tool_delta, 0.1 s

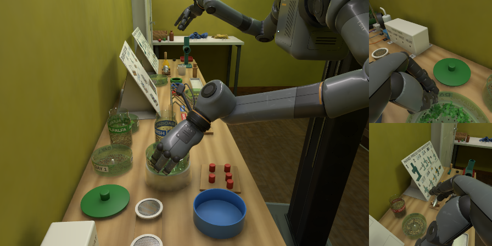R -25 138 1441, -57 82 -7, -14 -1 99, 96, tips 17 -13 122, 29 106 123, 6 107 125, -18 107 121. L -64 384 572, -45 86 25, 43 -3 90, 0, tips 16 -41 123, 24 -52 125, 6 -52 123, -13 -47 121. Base. Camera 1273, 0 43 90, 100 -1 0

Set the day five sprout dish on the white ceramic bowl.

R500500500t500500500i500500500m500500500r500500500 L500501500503500502500t508464479i498524487m500509496r500505497 B500500500
